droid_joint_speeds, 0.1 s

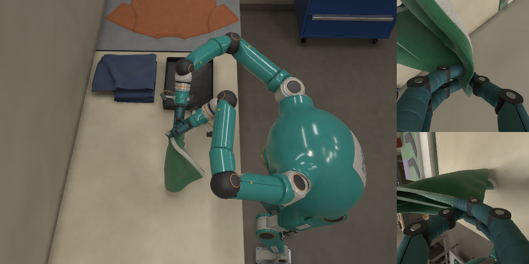R joints 130 63 -72 93 -49 61 -39, 529 24 256, 1 74 -68, 11 -67 -73, 0, tips 0 -7 144, 12 -4 143, -12 7 146. L joints 157 61 -79 113 80 -108 -40, 522 124 357, 75 27 -60, 18 79 59, 1, tips 0 11 147, 12 -6 147, -12 -7 147. Torso joints 339. Base. Camera 306 1023 1651, 8 -58 -81, -99 -14 0

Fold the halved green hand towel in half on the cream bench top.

[-0.17, 0.01, 0.08, 0.06, 0.01, -0.32, -0.07, 1.00, 0.000, 0.000, 0.000, 0.000, 0.000, 0.000, 0.000, 0.000, 0.000, -0.08, 0.09, 0.04, 0.22, -0.37, 0.06, -0.31, 1.00, 0.000, 0.000, 0.000, 0.000, 0.000, 0.000, 0.000, 0.000, 0.000, -0.001, 0.000, 0.000, 0.00]
